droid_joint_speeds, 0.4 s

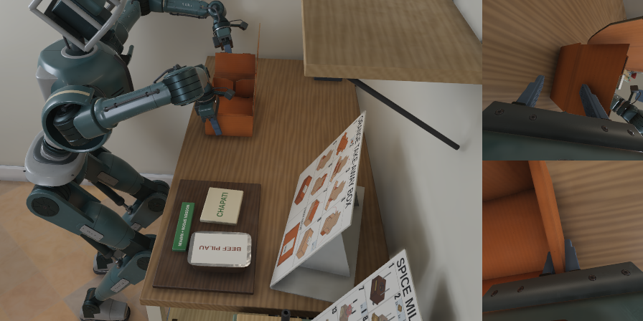R joints 114 6 -115 105 -89 67 -77, 419 20 23, 28 -3 -96, -10 -99 0, 9. L joints 115 77 -116 96 -47 64 -172, 474 323 101, 24 -65 -72, -7 -75 66, 66. Torso joints 255. Base. Camera 423 -1293 968, 4 77 -63, 100 -5 1

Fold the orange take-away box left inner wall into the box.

[0.00, 0.00, 0.00, 0.00, 0.01, 0.00, -0.01, 0.95, 0.05, -0.17, -0.13, 0.33, -0.14, -0.38, 0.33, 0.49, -0.004, 0.000, 0.000, 0.000]
